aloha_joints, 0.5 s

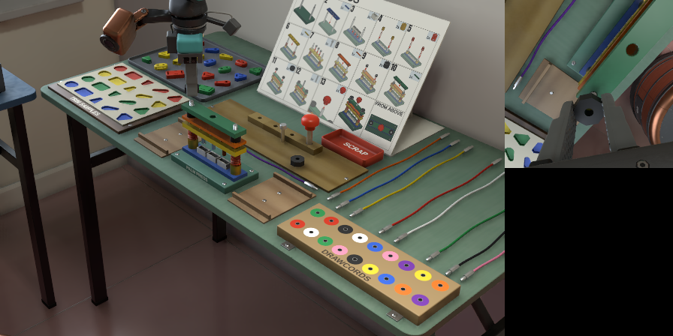R joints -10 4 103 0 72 -133, 678 107 156, 0 0 -100, -60 -80 0, 28. Base. Camera -114 -1031 811, 55 65 -52, 77 -64 1
[-0.172, 0.071, 1.805, -0.001, 1.262, -2.328, 0.25, 0.000, 0.000, 0.000]

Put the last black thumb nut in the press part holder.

[-0.219, 0.267, 1.613, -0.005, 1.259, -1.524, 0.13, 0.000, 0.000, 0.000]
